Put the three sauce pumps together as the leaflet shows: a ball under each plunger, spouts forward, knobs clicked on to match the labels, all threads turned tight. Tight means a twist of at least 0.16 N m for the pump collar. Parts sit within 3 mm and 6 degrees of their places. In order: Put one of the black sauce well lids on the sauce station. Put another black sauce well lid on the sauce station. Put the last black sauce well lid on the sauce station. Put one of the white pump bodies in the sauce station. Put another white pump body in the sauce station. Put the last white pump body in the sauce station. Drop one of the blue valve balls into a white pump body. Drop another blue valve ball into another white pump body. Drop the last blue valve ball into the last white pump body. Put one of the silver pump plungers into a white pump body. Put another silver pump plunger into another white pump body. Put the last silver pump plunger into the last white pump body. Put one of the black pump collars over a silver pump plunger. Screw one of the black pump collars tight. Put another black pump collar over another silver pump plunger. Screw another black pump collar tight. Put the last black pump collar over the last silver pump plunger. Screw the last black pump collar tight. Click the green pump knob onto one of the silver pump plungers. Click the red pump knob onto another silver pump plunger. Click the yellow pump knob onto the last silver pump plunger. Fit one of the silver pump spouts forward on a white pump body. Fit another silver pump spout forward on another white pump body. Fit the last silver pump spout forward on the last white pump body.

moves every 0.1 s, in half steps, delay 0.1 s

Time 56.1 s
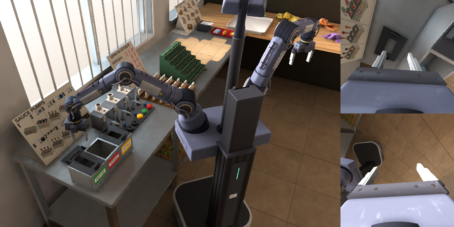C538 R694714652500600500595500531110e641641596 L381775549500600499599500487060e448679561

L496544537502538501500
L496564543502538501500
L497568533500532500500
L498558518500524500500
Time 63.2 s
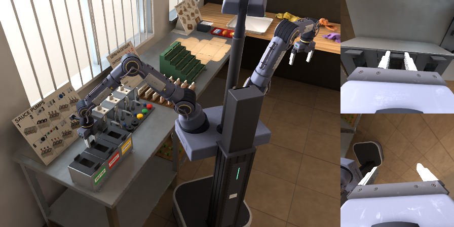C538 R694714652500600500595500531110e641641596 L399774538500600500546500589039e456668562

L500500500500500500500
hold
L500500500500500500517
hold
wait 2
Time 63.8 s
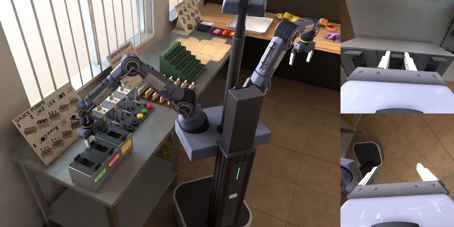C538 R694714652500600500595500531110e641641596 L398774539500600500546500589052e456668562

hold
hold
L502496501
L502476507
L500456519
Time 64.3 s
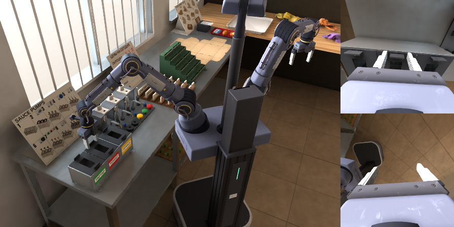C538 R694714652500600500595500531110e641642596 L399773539500600500546500589056e456668562

L497446552e522474527
L493454587500500500496
L493470612
L492484616
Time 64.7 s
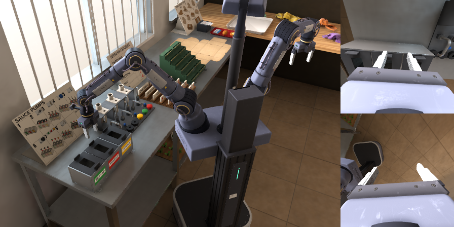C538 R694714652500600500595500531110e641641596 L397764551500600500546500589056e461663567

L491492618
L492494616
L492496620
L492496620
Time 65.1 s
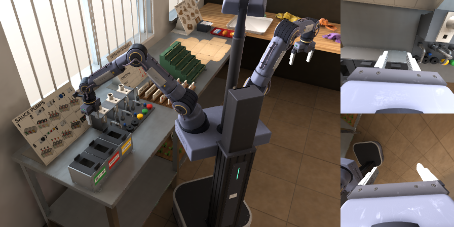C538 R694714652500600500595500531110e641641596 L396762576500600500546500589052e462662575

L492494616
L492494616
L491496618
L491498613
